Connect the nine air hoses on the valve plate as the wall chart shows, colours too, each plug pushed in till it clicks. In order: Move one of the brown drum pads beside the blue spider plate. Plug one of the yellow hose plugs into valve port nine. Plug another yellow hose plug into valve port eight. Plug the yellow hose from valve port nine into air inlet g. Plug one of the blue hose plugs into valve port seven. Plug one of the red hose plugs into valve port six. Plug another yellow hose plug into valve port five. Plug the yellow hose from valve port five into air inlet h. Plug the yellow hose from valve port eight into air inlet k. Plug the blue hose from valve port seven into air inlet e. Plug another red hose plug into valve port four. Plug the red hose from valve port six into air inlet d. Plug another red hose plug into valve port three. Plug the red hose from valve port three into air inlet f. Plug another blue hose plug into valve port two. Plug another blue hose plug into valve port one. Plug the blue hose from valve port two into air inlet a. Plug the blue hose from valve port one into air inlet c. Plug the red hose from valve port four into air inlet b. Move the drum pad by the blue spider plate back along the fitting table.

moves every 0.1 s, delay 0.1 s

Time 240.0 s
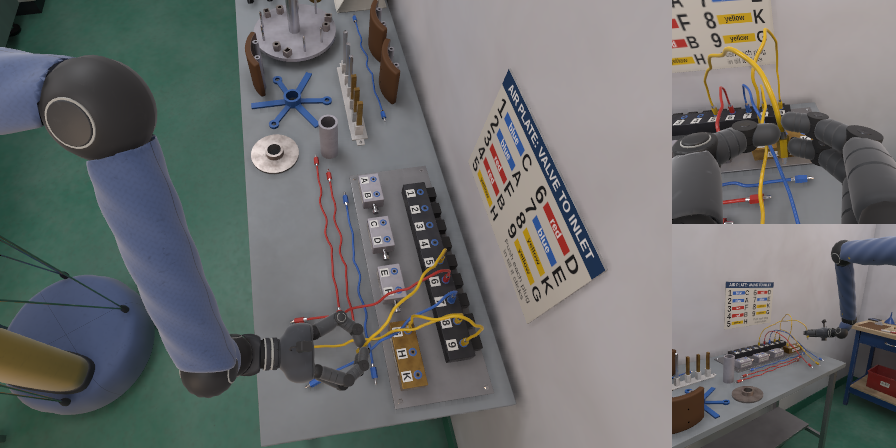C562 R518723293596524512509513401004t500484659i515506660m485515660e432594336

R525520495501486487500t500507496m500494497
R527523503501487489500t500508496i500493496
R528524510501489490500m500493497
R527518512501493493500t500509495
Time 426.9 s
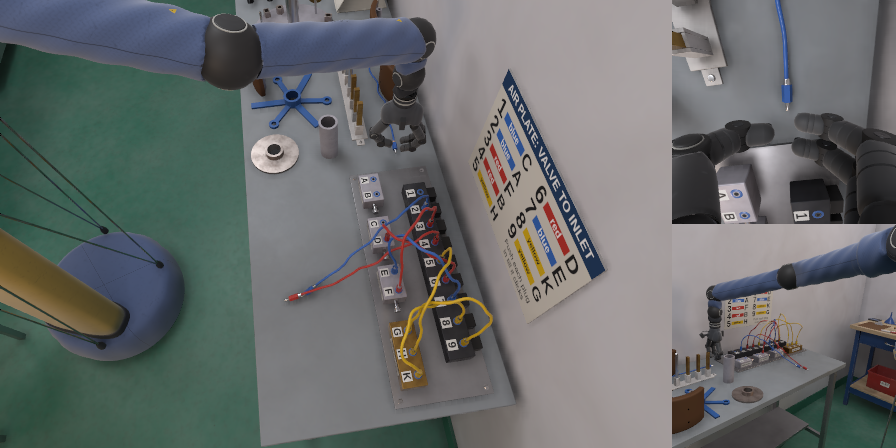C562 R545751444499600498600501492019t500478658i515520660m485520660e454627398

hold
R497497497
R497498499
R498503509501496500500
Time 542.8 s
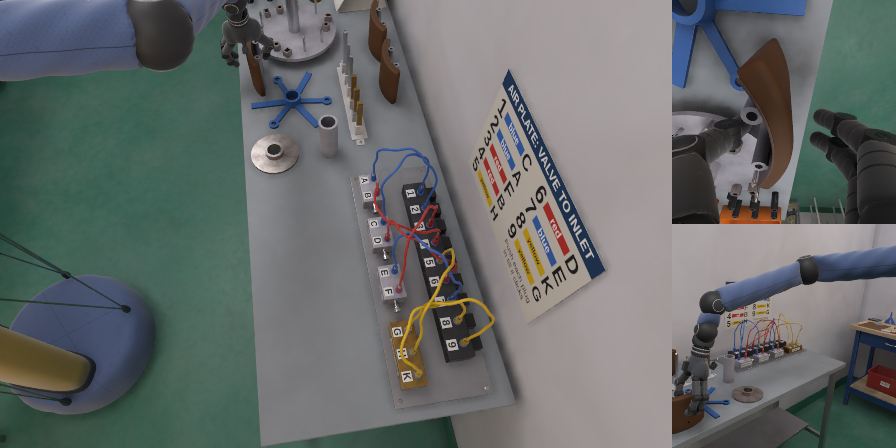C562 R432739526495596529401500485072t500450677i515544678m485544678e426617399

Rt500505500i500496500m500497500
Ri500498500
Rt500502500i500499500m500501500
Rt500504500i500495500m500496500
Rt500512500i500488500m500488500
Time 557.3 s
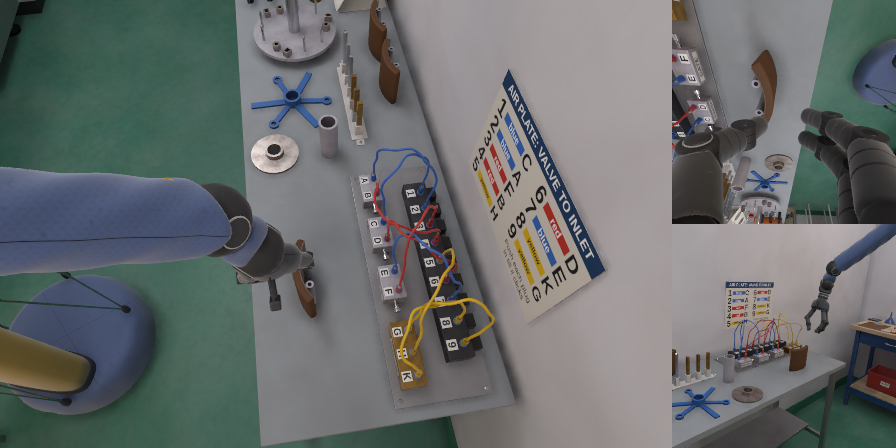C562 R473699329496596529401500485038t500469677i515529678m485529678e394543272

hold
hold
hold
hold
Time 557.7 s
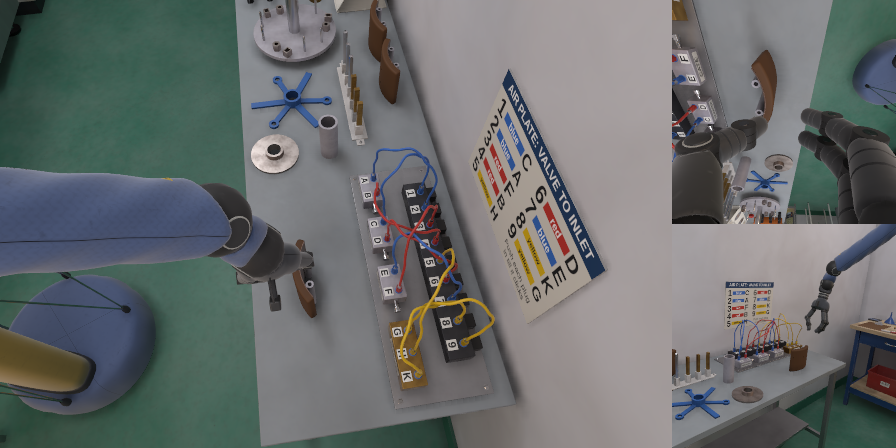C562 R473699329496596529401500485038t500469677i515529678m485529678e394543272

hold
hold
hold
hold
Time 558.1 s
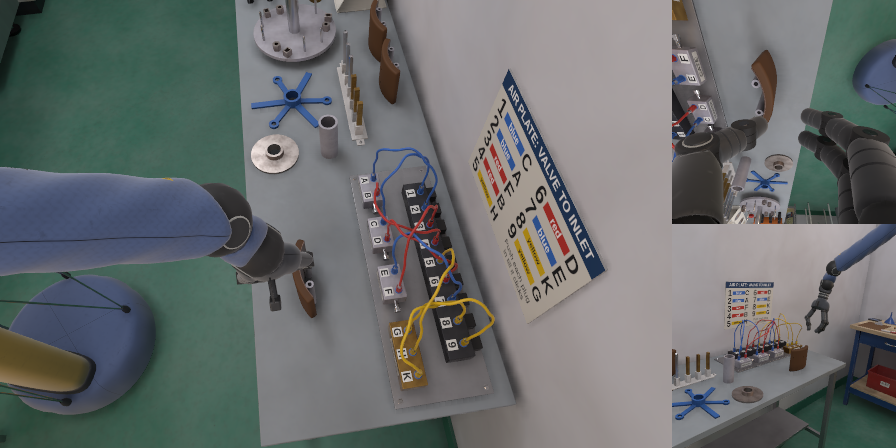C562 R473699329496596529401500485038t500469677i515529678m485529678e394543272

done
